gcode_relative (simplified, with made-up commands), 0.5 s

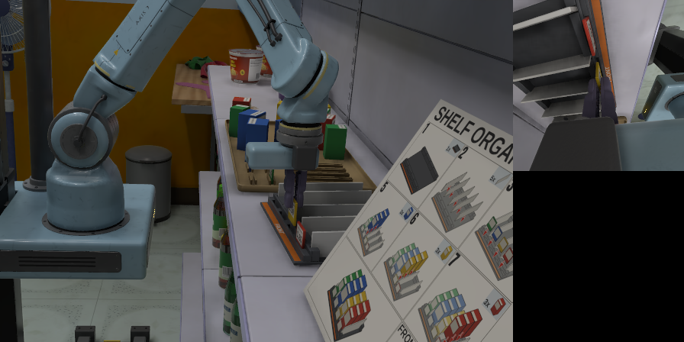R 419 -281 67, 0 -3 -100, -100 -10 0, 4. Base. Camera 251 -1193 413, 11 94 -31, 99 -10 6

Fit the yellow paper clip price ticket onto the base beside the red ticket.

G91 G1 X-0.1 Y0.1 Z-19.7 A0.0 B0.0 C0.0 S0.0
